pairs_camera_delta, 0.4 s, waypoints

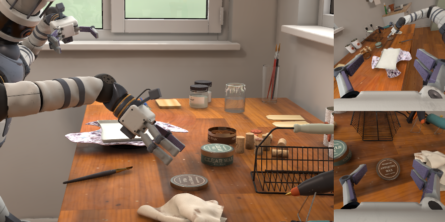R 24 95 1293, 76 65 -9, -20 10 -98, 108. L -280 -220 1760, 50 47 -73, -87 33 -38, 120. Camera 452, 1 -98 -22

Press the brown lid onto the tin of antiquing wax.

R: position x=+27 y=+48 z=+2 rotation rx=+0.0 ry=+0.1 rz=+0.2
